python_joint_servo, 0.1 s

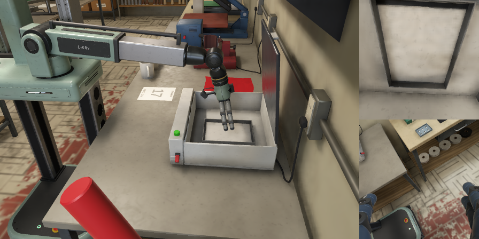R joints -1 113 112 38 -98 43, 578 -7 414, 16 61 -77, 88 -45 -17, 126, tips 0 -75 146, 12 74 147, -12 74 147. L joints 88 85 215 -1 -70 -88, 71 866 96, 0 26 -97, -100 0 0, 126, tips 0 98 129, 12 -97 132, -12 -98 132. Torso joints 661. Camera 1054 824 692, -84 -13 -53, -13 99 -3
right.servo_j([-0.025, 1.979, 0.112, 0.663, -1.715, 0.743])
right.gripper.move(0.126)
right.move_thumb(0.000, -0.075, 0.146)
right.move_index(0.012, 0.074, 0.147)
right.move_middle(-0.012, 0.074, 0.147)
left.servo_j([1.537, 1.478, 0.215, -0.009, -1.215, -1.532])
left.gripper.move(0.126)
left.move_thumb(0.000, 0.098, 0.129)
left.move_index(0.012, -0.097, 0.132)
left.move_middle(-0.012, -0.098, 0.132)
torso.move(0.661)

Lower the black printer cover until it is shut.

left.servo_j([1.537, 1.524, 0.213, -0.009, -1.262, -1.532])
left.move_index(0.012, -0.098, 0.131)
left.move_middle(-0.012, -0.098, 0.131)
